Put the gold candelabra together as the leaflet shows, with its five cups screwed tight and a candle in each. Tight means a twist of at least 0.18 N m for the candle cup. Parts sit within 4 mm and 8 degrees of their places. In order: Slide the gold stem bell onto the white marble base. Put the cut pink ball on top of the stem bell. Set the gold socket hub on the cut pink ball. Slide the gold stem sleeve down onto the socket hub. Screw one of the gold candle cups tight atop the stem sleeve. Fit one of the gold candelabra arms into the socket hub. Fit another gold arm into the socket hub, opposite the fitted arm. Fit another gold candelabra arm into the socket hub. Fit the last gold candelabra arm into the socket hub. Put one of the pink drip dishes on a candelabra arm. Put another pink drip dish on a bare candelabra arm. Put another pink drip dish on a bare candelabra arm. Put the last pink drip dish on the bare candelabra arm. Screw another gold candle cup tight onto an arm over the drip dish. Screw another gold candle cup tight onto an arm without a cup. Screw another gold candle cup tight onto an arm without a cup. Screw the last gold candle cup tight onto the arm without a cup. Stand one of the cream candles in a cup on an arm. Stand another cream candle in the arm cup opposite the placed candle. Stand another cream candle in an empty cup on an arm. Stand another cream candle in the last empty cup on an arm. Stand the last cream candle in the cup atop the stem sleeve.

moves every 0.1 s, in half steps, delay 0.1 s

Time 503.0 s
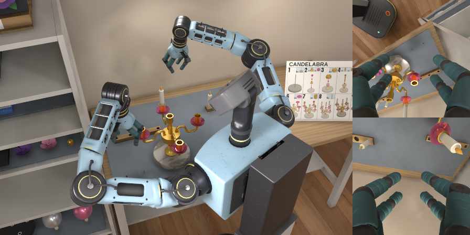C543 R491727581486597521412498452029t518477631i519523631m481523631r481477631e568695549 L445731475503599510403500524065t518540631i519459631m481460631r481540631e429705400

R609562590494512495500e568538524
R599584583494512495500e560546522
R588604573494512495500e553550520
R581616567494512495500e545550516
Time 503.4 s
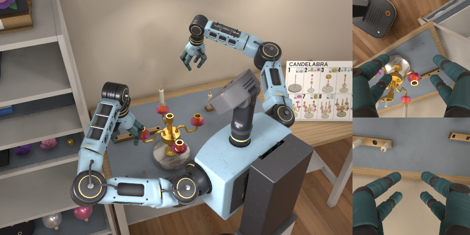C543 R510739597490598517409498458029t518477631i519523631m481523631r481477631e581701554 L445731475503599510403500524065t518540631i519459631m481460631r481540631e429705400

R575624559494510495500
R568630554494510495500
R558628546495510496500
R550620540495510496500
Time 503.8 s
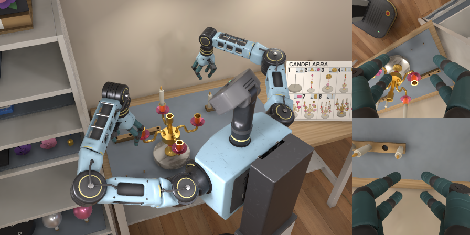C543 R523762608494599513406499465029t518477631i519523631m481523631r481477631e589711557 L445731475503599510403500524065t518540631i519459631m481460631r481540631e429705400

R537594529498508497500
R527568519499506498500e500522503
R514536509e498510501
R507514502e496500501
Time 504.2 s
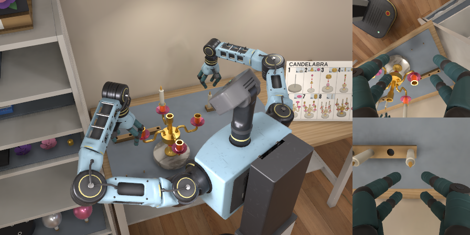C543 R530778613496599511405500469029t518477631i519523631m481523631r481477631e590718558 L445731475503599510403500524065t518540631i519459631m481460631r481540631e429705400

Re496500501
hold
hold
R500516497
